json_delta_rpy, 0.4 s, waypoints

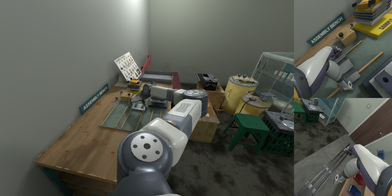R 625 1 275, 0 0 -100, 100 0 0, 96, tips 15 -12 123, 21 106 124, 4 106 125, -13 107 122, -28 104 102. L 87 850 26, 4 17 -99, 85 -53 -6, 96, tips 16 21 119, 21 -112 121, 3 -98 124, -13 -95 123, -28 -110 98. Base. Head 83 31. Camera 61 89 557, 10 85 -52, 99 -12 0

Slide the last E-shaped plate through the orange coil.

{"right": {"position": {"x": 0.0, "y": -0.2, "z": 0.0}}, "left": {"position": {"x": 19.6, "y": -3.9, "z": 50.3}, "rotation": {"roll": 0.0, "pitch": 0.0, "yaw": 0.9}, "thumb": {"thumb_x": -1.4, "thumb_y": -3.3, "thumb_z": 1.1}, "index": {"index_x": 0.0, "index_y": 0.3, "index_z": -0.5}, "middle": {"middle_x": 0.2, "middle_y": 4.2, "middle_z": 0.2}, "ring": {"ring_x": 0.7, "ring_y": 5.0, "ring_z": 0.5}, "little": {"little_x": 0.1, "little_y": -0.1, "little_z": 0.1}}, "base": {"forward": 0.1, "left": 0.0, "turn_left": 0.0}}
